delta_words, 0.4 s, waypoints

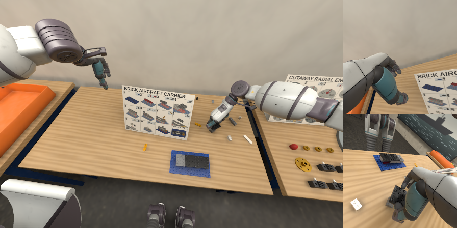R 268 654 384, 0 100 1, -87 1 -49, 33, tips 24 22 138, 24 95 139, 9 56 79. L -321 384 481, 0 100 0, 24 0 -97, 69, tips 21 -13 153, 30 -103 155, 6 -102 154. Base. Camera 734, 0 81 58, 100 0 0

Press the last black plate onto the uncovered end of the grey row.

R left 80 up 9 near 85 tipnear 1 ccw 25 close 15t500508498i501492498m500500501 L right 0 close 1t500500500m500500500 B500500500
